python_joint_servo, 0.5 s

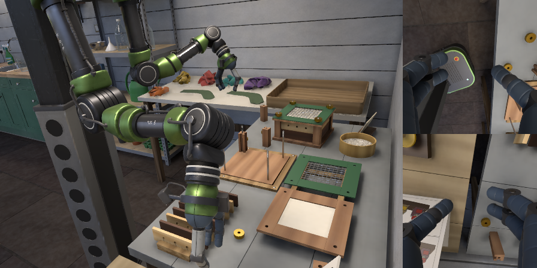R joints 28 11 89 -36 -83 -114, 471 -503 139, 0 0 -100, 9 100 0, 41, tips 0 -30 145, 12 29 146, -12 29 146. L joints 39 -5 118 37 -94 121, 403 399 205, 0 0 -100, 88 -47 0, 53, tips 0 36 145, 12 -35 147, -12 -35 147. Torso joints 816. Base. Camera 585 -904 565, -23 89 -40, 97 20 -10
right.servo_j([0.492, 0.184, 1.547, -0.636, -1.447, -1.985])
right.gripper.move(0.041)
right.move_thumb(0.000, -0.030, 0.145)
right.move_index(0.012, 0.029, 0.146)
right.move_middle(-0.012, 0.029, 0.146)
left.servo_j([0.687, -0.088, 2.056, 0.640, -1.640, 2.116])
left.gripper.move(0.053)
left.move_thumb(0.000, 0.036, 0.145)
left.move_index(0.012, -0.035, 0.147)
left.move_middle(-0.012, -0.035, 0.147)
torso.move(0.816)
base.move(0.000, 0.000, 0.000)

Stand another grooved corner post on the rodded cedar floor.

right.servo_j([0.490, 0.187, 1.540, -0.637, -1.445, -1.982])
right.move_thumb(0.000, -0.029, 0.145)
left.servo_j([0.684, -0.085, 2.051, 0.638, -1.638, 2.118])
left.gripper.move(0.054)
base.move(0.065, 0.023, -0.024)
